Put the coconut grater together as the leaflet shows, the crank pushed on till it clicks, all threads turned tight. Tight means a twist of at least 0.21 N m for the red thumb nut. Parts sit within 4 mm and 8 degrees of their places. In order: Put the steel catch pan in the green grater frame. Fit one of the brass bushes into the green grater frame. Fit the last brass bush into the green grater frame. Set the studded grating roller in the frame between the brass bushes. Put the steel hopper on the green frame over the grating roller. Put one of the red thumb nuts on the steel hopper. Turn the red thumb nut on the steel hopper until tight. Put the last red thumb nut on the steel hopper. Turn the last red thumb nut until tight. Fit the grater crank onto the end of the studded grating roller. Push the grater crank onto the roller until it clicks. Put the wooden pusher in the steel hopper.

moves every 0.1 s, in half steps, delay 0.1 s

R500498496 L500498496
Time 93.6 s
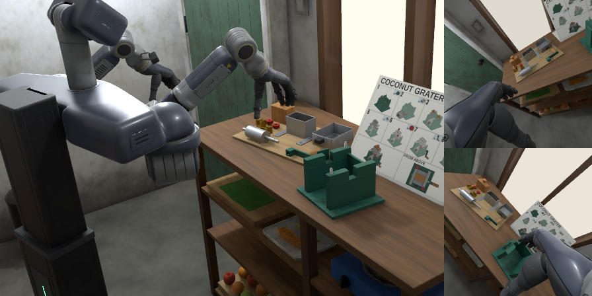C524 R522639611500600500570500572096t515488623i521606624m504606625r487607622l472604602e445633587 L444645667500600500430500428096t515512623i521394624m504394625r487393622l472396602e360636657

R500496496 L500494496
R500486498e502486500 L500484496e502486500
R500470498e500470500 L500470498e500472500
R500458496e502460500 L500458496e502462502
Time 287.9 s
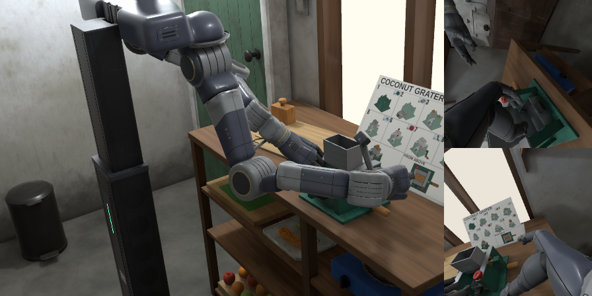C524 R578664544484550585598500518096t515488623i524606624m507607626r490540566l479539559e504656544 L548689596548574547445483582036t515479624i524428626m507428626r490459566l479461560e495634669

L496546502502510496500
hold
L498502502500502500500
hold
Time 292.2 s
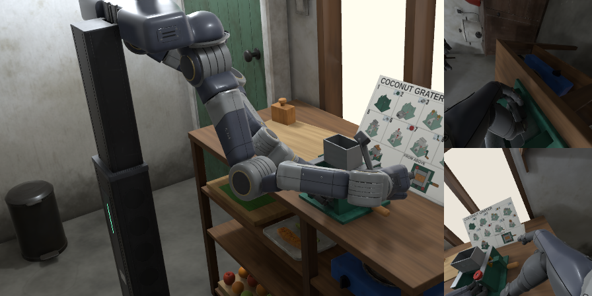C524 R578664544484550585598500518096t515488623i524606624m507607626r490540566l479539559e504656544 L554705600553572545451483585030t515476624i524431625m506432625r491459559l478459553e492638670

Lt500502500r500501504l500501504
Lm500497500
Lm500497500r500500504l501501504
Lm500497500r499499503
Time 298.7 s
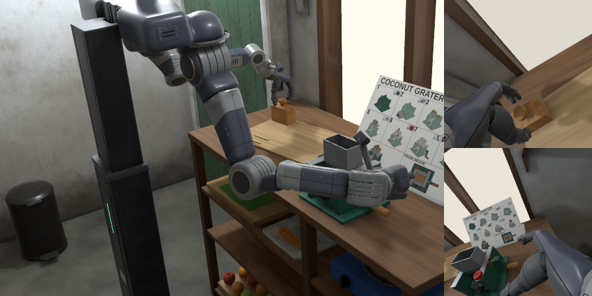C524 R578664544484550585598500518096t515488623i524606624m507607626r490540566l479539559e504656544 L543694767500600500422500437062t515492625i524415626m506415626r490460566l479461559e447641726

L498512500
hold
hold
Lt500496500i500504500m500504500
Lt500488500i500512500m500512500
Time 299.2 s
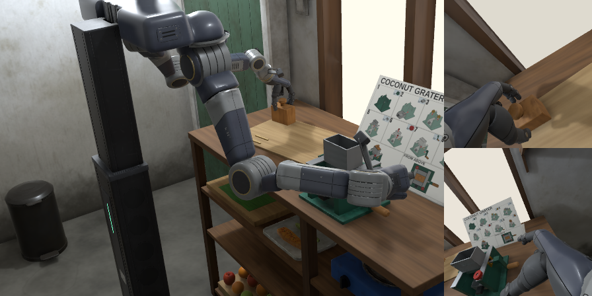C524 R578664544484550585598500518096t515488623i524606624m507607626r490540566l479539559e504656544 L543697767500600500422500437062t515492625i524415626m506415626r490460566l479461559e447641726

Lt500488500m500512500
Lt500498500i500503500m500501500
Lt501495499i499501499m500502499r500500499
Lt501486498i499505499m500506498r500500497l500500498
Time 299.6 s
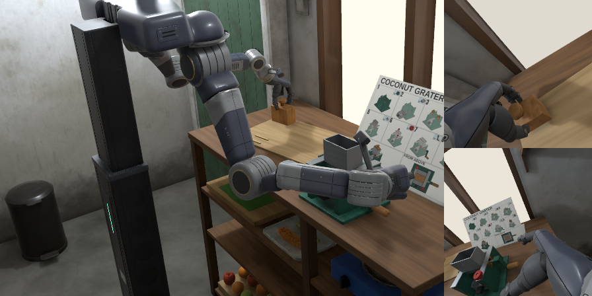C524 R578664544484550585598500518096t515488623i524606624m507607626r490540566l479539559e504656544 L543697767500600500422500437047t515485625i524423626m506423626r490460566l479461559e447641726

Lt502479496i499510498m500510497l501500497
Lr500500497
Lt501478495i499512498m500512497r500500497l501499498
Ll500500498
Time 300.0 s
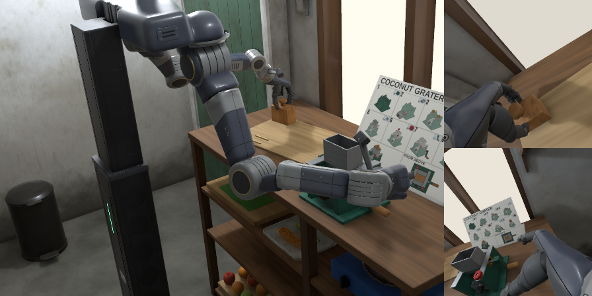C524 R578664544484550585598500518096t515488623i524606624m507607626r490540566l479539559e504656544 L543697767500600500422500437043t515482624i524424625m507424625r491460562l479460556e447641726

L498498498r500500497l500500498
Lr500500497l500500498
hold
L498494500r499499498l500499498
L498474498
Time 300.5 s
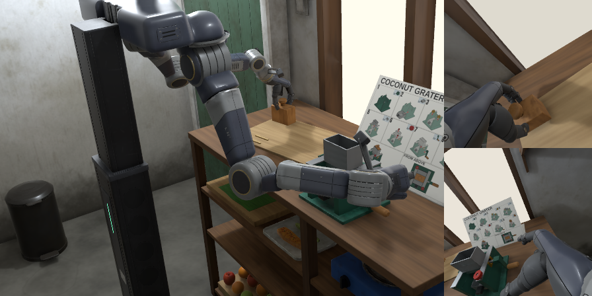C524 R578664544484550585598500518096t515488623i524606624m507607626r490540566l479539559e504656544 L543697767500600500422500437043t515482624i524424625m507424625r491460559l479460553e447641726

L499450492
L502434468502502498500r500499498l500499498e491490511
L507430439502502496500e491494507
L511442416500502496500
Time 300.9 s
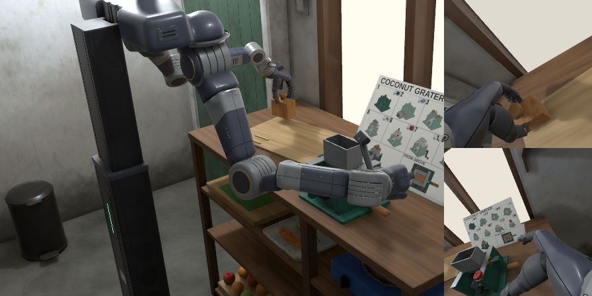C524 R578664545484550585598500518096t515488623i524606624m507607626r490540566l479539559e504656544 L544688764501600501422501438043t515482624i524424625m507424625r490459557l478459552e446640727

L513460402500504498500r500498499
L513468396500504498500
L515468396500502498500e517508488
L515470398500502498500e523502491
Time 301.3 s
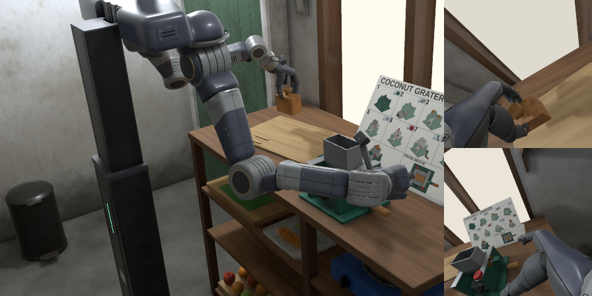C524 R578664544484550585598500518096t515488623i524606624m507607626r490540566l479539559e504656544 L547677740504600501420504440043t515482624i524424625m507424625r490457555l478458551e447643724

L513468400500502498500e529502489
L513468398500502498500e535502486
L513468398500504498500e541498485
L515468398500504496500e547494485
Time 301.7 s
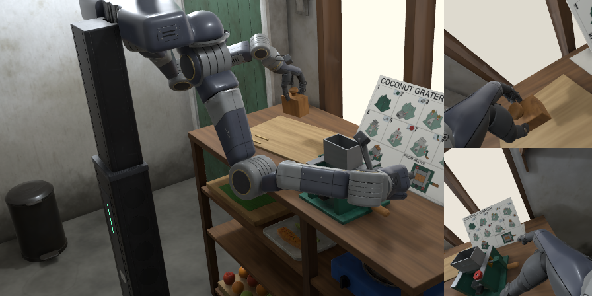C524 R578664544484550585598500518096t515488623i524606624m507607626r490540566l479539559e504656544 L550671720505600502420505440043t515482624i524424625m507424625r490457555l478458551e452643722

L515468400502502496500e552492482
L513468400502502498500e558488477
L513466400500502498500e561486473
L513468400500502498500e563484469
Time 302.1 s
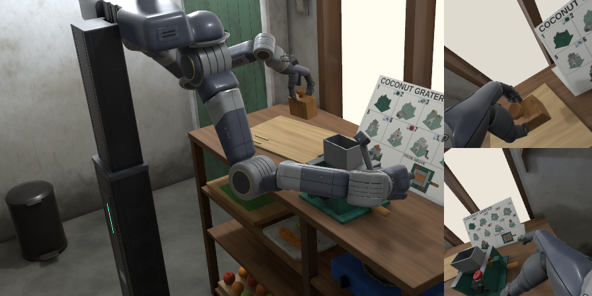C524 R578664544484550585598500518096t515488623i524606624m507607626r490540566l479539559e504656544 L555663695508600503419508442043t515482624i524424625m507424625r490457555l478458551e467641716

L513468398500504496500e564482465
L513468398e564478459
L513468400500502498500e565474452
L513468400500502496500e562474447
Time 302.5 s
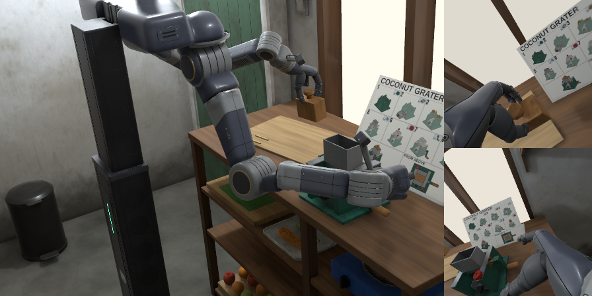C524 R578664544484550585598500518096t515488623i524606624m507607626r490540566l479539559e504656544 L558657672510599502418509444043t515482624i524424625m507424625r490457555l478458551e481636707

L511468400500504496500e560472441
L513466400e555470433
L513468400500502496500e552466428
L511468400502502496500
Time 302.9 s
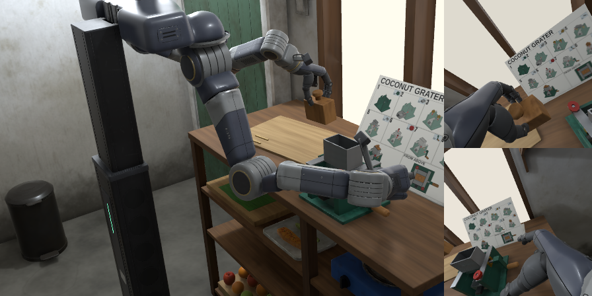C524 R578664544484550585598500518096t515488623i524606624m507607626r490540566l479539559e504656544 L562651652512599502417511445043t515482624i524424625m507424625r490457555l478458551e491631697

L511468400502504496500
L513466400
L513468400500502496500
L511478400500504496500e521460415
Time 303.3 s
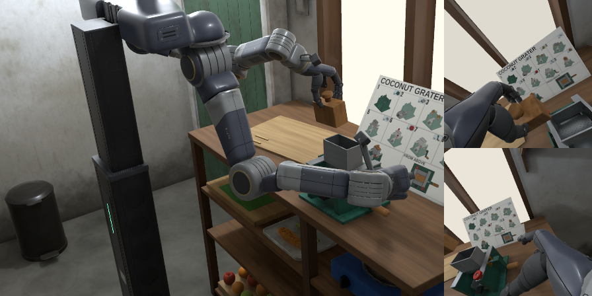C524 R578664544484550585598500518096t515488623i524606624m507607626r490540566l479539559e504656544 L566643626514599503416514447043t515482624i524424625m507424625r490457555l478458551e501622674

L510490408e511464422
L505516441500502496500
L502536478
L498530498
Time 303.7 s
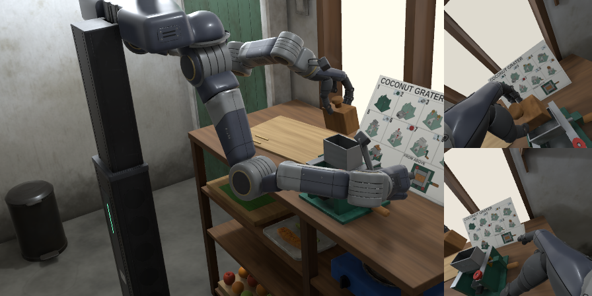C524 R578664544484550585598500518096t515488623i524606624m507607626r490540566l479539559e504656544 L568645609517599503416516449043t515482624i524425625m507424625r490457555l478458551e502619663

hold
hold
hold
hold
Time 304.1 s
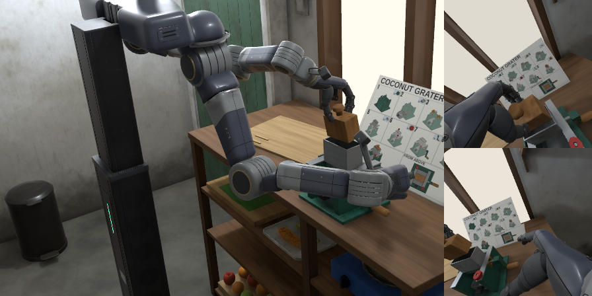C524 R578664544484550585598500518096t515488623i524606624m507607626r490540566l479539559e504656544 L569647609517599503416516449043t515482624i524425625m507424625r490457555l478458551e502620663

hold
L496496502
L496496504
hold
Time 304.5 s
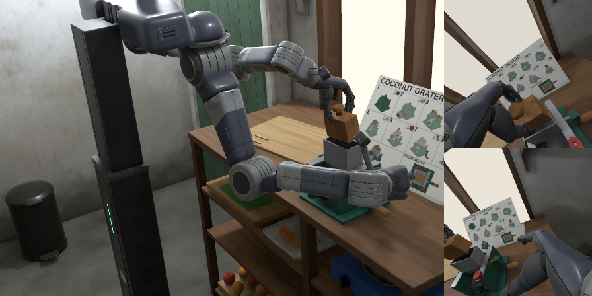C524 R578664544484550585598500518096t515488623i524606624m507607626r490540566l479539559e504656544 L568647609517599503416516449043t515482624i524425625m507424625r490457555l478458551e502620663

hold
hold
L494502501500502498500
L492506501500504498500
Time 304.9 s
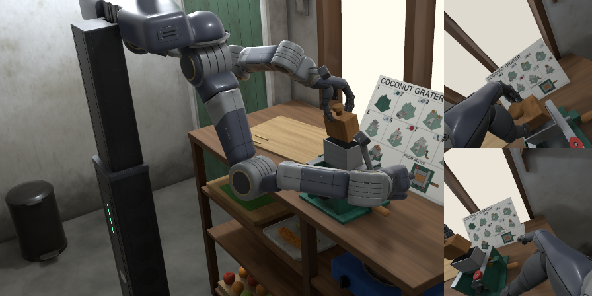C524 R578664544484550585598500518096t515488623i524606624m507607626r490540566l479539559e504656544 L568647609517598502415516449043t515482624i524425625m507424625r490457555l478458551e502620663

L492510503
L496512502
L496508500500500502500
L496504498503500506500
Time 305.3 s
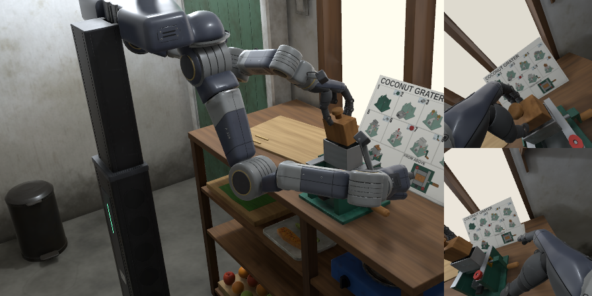C524 R578664544484550585598500518096t515488623i524606624m507607626r490540566l479539559e504656544 L568650610517599502415516450043t515482624i524425625m507424625r490457555l478458551e501622664

L500502498505500511500
L506504499504498514500
L510506503498498514500
L509510507492500515500
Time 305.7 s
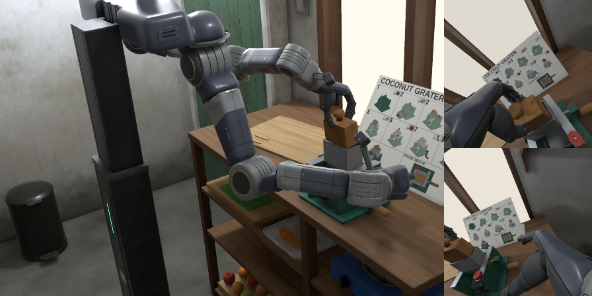C524 R578664544484550585598500518096t515488623i524606624m507607626r490540566l479539559e504656544 L569652609507600504414508450043t515482624i524425625m507424625r490457555l478458551e502619660

L507516507493500511500
L503524506497500506500
L498532502
L496534500
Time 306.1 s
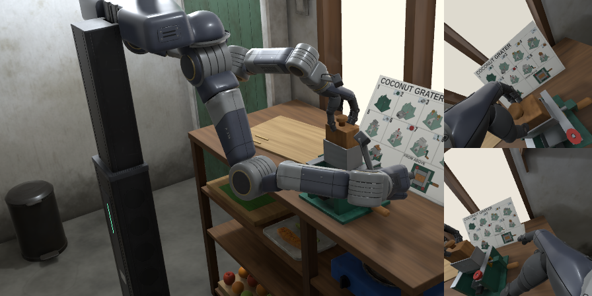C524 R578664544484550585598500518096t515488623i524606624m507607626r490540566l479539559e504656544 L570657610500600500414501450043t515482624i524425625m507424625r490457555l478458551e501620660

L496532500
L496528500
L496520502
L496512502
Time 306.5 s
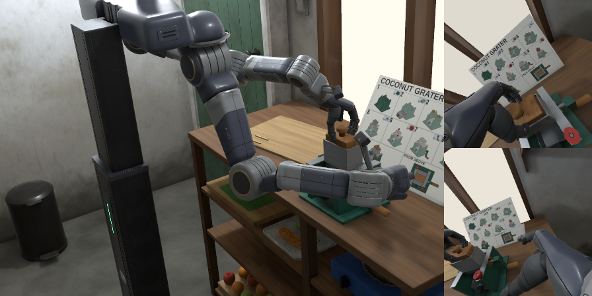C524 R578664544484550585598500518096t515488623i524606624m507607626r490540566l479539559e504656544 L570665610501600501414501450043t515482624i524425625m507424625r490457555l478458551e500624660

hold
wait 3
L498498500t501489498i500505499m499506498
Lt499500500i500501500m500501500
Lt500501500i500498500m500498500
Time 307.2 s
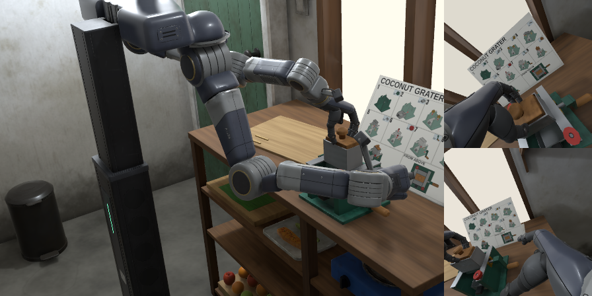C524 R578664544484550585598500518096t515488623i524606624m507607626r490540566l479539559e504656544 L571666610501600501414501450044t515483624i524424625m506424625r490457555l478458551e500624660

Lt500502500i500497500m500497500
Lt500503500i500496500m500496500
Lt500504500i500496500m500496500r500501501l500500501
Lr500502504l500501503
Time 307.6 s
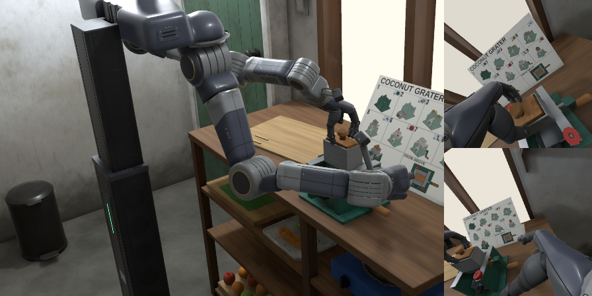C524 R578664544484550585598500518096t515488623i524606624m507607626r490540566l479539559e504656544 L570665610501600501414501450050t515486624i524421625m506421625r490457555l478458551e500624660

Lr500503505l501503504
Lr500501506l500501504
Ll500501502
Lr500500502l500500502
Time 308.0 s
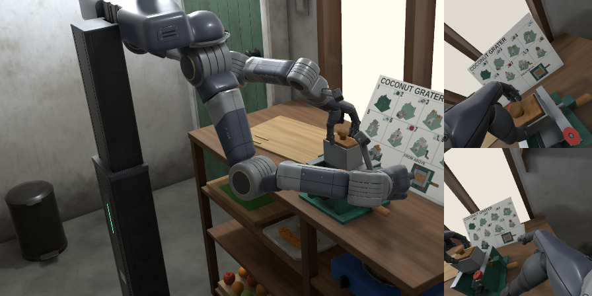C524 R578664544484550585598500518096t515488623i524606624m507607626r490540566l479539559e504656544 L571665610501600501414501450055t515488624i524419625m506419625r490460561l478460555e500624660

Lr500500502
Lr500500502l501500502
L496488502r500500502
L496468502r500500502l500500502e508482503
L494442501t500508500i500491500m500491500l500500502e512472503
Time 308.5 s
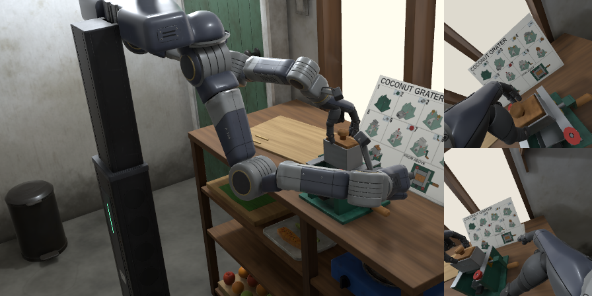C524 R578664544484550585598500518096t515488623i524606624m507607626r490540566l479539559e504656544 L570662610501600501414501450055t515488624i524419625m506419625r490459565l479461558e500622661

L490420501t500516500i500483500m500483500e514464500
L474418501t500523498i499481500m500477500
L446430502i499487500m500483500
L422446505i500493499
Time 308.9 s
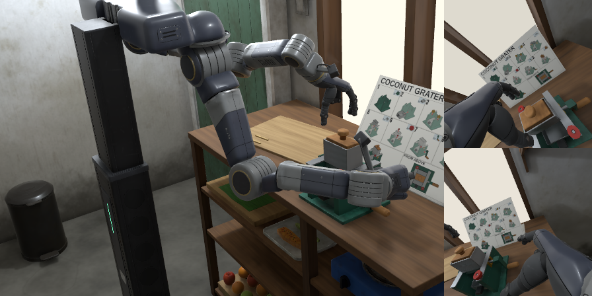C524 R578664544484550585598500518096t515488623i524606624m507607626r490540566l479539559e504656544 L566648610501600500414501450093t515507624i524400625m507399626r490459566l478461559e503617662

L410460506i500496499
L408468504e500504516
L409470500498500500500e520444536
L418474501e529400545
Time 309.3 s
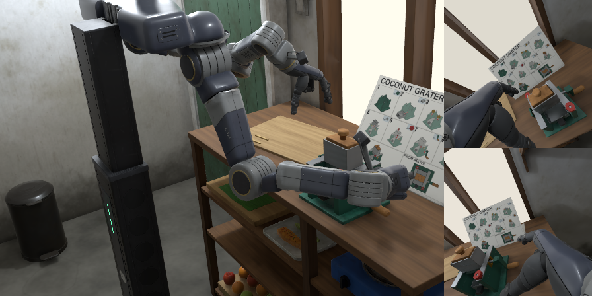C524 R578664544484550585598500518096t515488623i524606624m507607626r490540566l479539559e504656544 L547639611502600500413501450096t515512623i523395625m507394626r490459566l478461559e502619666

L434482507502500504500e520408534
L456488505e510440513
L478494500e504470504
Le500494502
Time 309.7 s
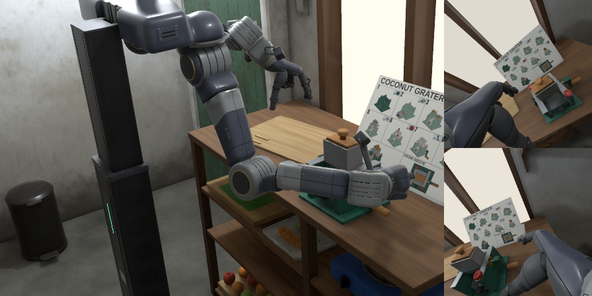C524 R578664544484550585598500518096t515488623i524606624m507607626r490540566l479539559e504656544 L535635611501600500413501450096t515512623i524394624m507394626r490459566l478461559e507601674

L498500500
hold
hold
hold
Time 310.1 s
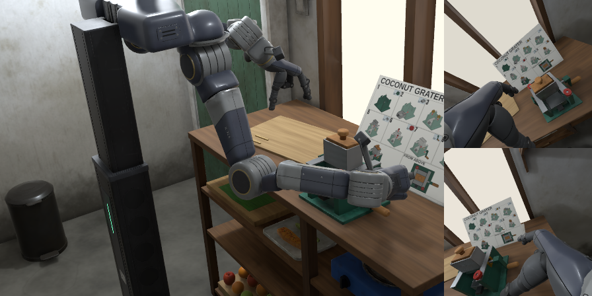C524 R578664544484550585598500518096t515488623i524606624m507607626r490540566l479539559e504655544 L535635611500600500413501450096t515512623i524394624m507394626r490459566l478461559e507601674

hold
hold
hold
hold
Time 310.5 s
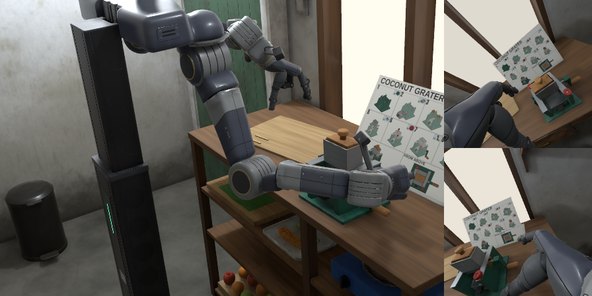C524 R578664544484550585598500518096t515488623i524606624m507607626r490540566l479539559e504655544 L536635611500600500413501450096t515512623i524394624m507394626r490459566l478461559e507601674

hold
hold
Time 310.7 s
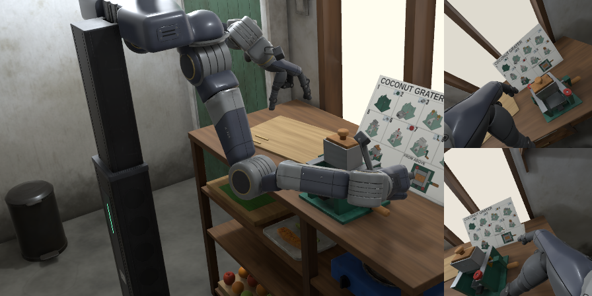C524 R578664544484550585598500518096t515488623i524606624m507607626r490540566l479539559e504655544 L536635611500600500413501450096t515512623i524394624m507394626r490459566l478461559e507601674

hold
hold
hold
hold
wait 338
done
